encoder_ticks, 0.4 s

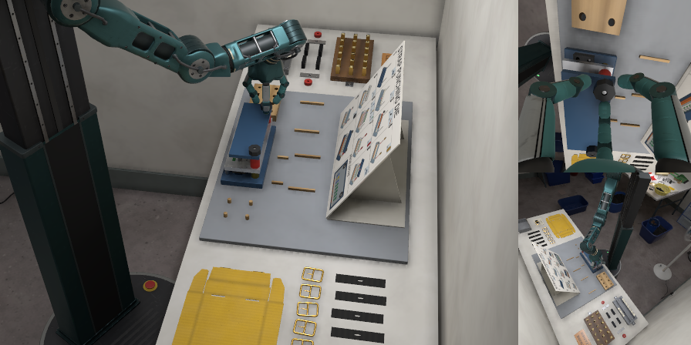R joints -67 40 53 37 -112 67, 207 462 129, 0 0 -100, 99 15 0, 42, tips 0 -30 153, 25 15 153, -25 14 152. Torso joints 842. Base. Camera 1226 -784 1358, -47 56 -68, 77 63 -2
1283,2507,2653,2464,769,2809,42,0,-30,153,25,15,153,-25,14,152,842,0,0,2048

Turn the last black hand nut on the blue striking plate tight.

1284,2507,2650,2463,770,2807,36,0,-24,153,20,12,153,-21,12,152,842,0,0,2048
